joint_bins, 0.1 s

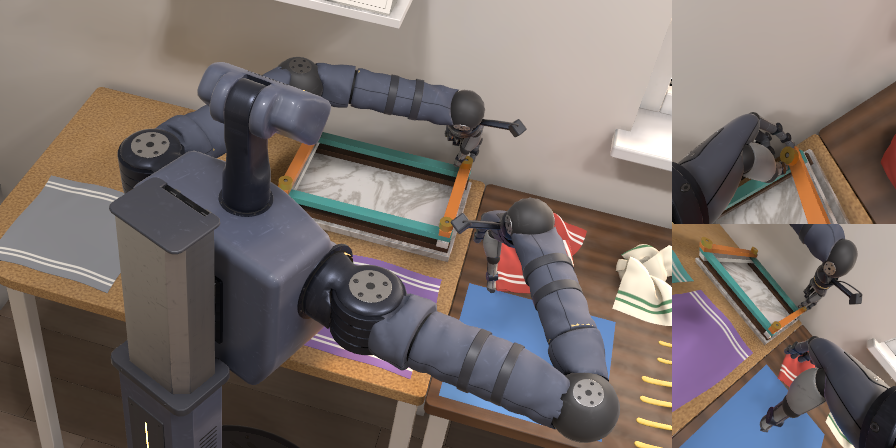R joints 92 83 -78 133 -87 63 -170, 405 -245 932, 0 0 -100, 74 67 0, 96, tips 15 -12 123, 21 106 124, 4 106 125, -13 107 122, -28 104 102. L joints 94 -1 -98 57 61 -81 85, 682 -28 869, 0 0 -100, -92 -39 0, 2, tips 2 -36 123, 27 -61 126, 7 -45 70, -10 -41 62, -22 -41 56. Torso joints 565. Base. Camera -755 -732 2144, 59 42 -69, 63 -77 8

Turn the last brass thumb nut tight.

128 128 128 128 128 128 128 255 128 128 128 128 128 128 128 128 128 128 128 128 128 128 128 128 128 128 128 128 128 128 0 123 135 130 132 121 130 128 128 128 128 128 128 128 128 128 128 128 128 128
